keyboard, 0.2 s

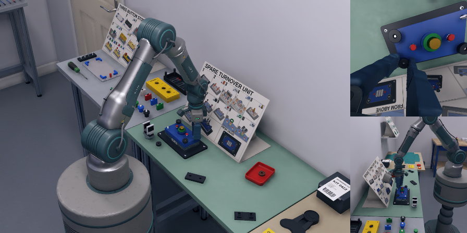R 62 1292 1674, 0 100 0, -7 0 100, 23. Base. Camera 2218, -1 58 81, 100 2 0

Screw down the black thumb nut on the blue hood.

> a3 r1 w1 q12 z14
